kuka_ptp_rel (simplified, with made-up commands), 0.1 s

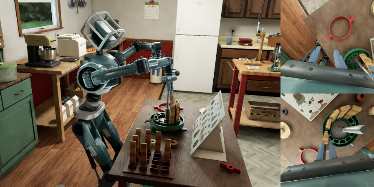R joints 107 0 -102 73 -82 86 -79, 503 48 227, 19 -10 -98, -49 -87 -1, 11. L joints 127 68 -108 120 -70 97 -81, 360 289 282, 1 0 -100, 74 -68 1, 44. Torso joints 412. Base. Camera 616 -1592 799, -18 92 -34, 98 20 2

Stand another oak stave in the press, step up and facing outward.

R: PTP_REL {A1 -0.26, A2 0.37, A3 -0.01, A4 0.07, A5 0.08, A6 -0.08, A7 -0.30}
R: GRIP(0.0)
